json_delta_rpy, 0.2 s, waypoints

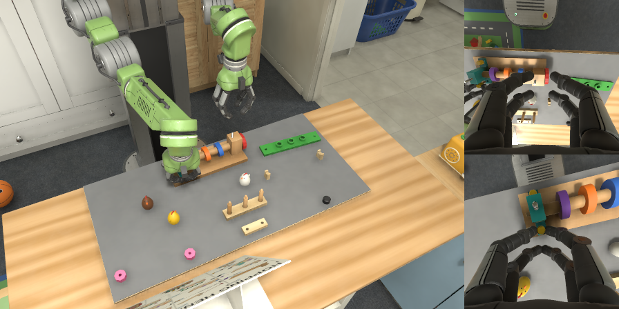R 504 -88 67, -31 7 -95, 20 98 1, 10, tips 18 -13 146, 18 12 146, -18 6 145, -18 -6 145. L 420 108 169, 0 0 -100, -2 100 0, 25, tips 18 21 147, 18 -20 147, -18 -21 146, -18 21 147. Base. Camera 1131 -249 869, -59 30 -75, 43 90 2

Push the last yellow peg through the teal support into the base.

{"right": {"position": {"x": 1.1, "y": 1.1, "z": -5.8}, "grip": 0.00, "thumb": {"thumb_x": 0.0, "thumb_y": 6.1, "thumb_z": -2.2}, "index": {"index_x": 0.0, "index_y": -9.1, "index_z": -3.9}, "middle": {"middle_x": 0.0, "middle_y": -7.1, "middle_z": -3.4}, "ring": {"ring_x": 0.0, "ring_y": 7.1, "ring_z": -3.4}}, "left": {"position": {"x": 0.1, "y": 0.0, "z": -0.1}, "thumb": {"thumb_x": 0.0, "thumb_y": 0.1, "thumb_z": 0.0}, "index": {"index_x": 0.0, "index_y": -0.1, "index_z": -0.1}, "middle": {"middle_x": 0.0, "middle_y": 0.1, "middle_z": 0.0}, "ring": {"ring_x": 0.0, "ring_y": -0.3, "ring_z": 0.2}}}
